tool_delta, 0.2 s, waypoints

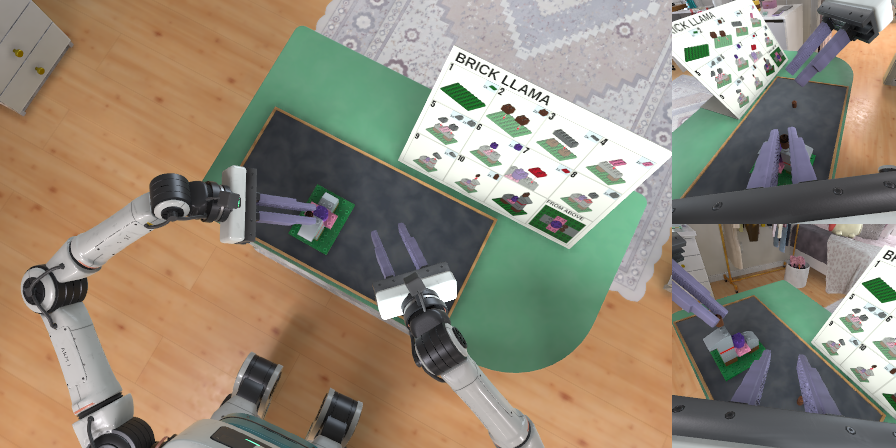R 94 911 144, -22 62 76, 96 0 28, 41. L -59 920 185, 82 58 1, 1 0 -100, 14. Camera 1877, -1 98 18, 100 1 0

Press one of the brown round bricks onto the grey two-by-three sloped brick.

R500500500 L497499502500500500486
